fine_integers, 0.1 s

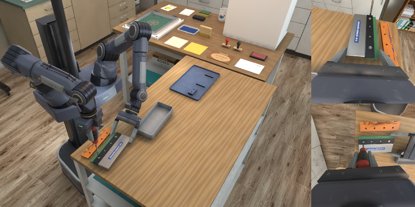R 534 -237 182, 1 0 -100, -37 93 -1, 29. L 503 -81 24, 26 -78 -58, -95 -32 0, 96. Camera 1221 -571 996, -53 53 -66, 71 71 1
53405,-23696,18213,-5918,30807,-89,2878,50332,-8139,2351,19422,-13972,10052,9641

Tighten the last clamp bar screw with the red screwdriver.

53441,-23673,18223,-13914,28059,-172,25,50330,-8144,2364,19432,-13970,10036,8729
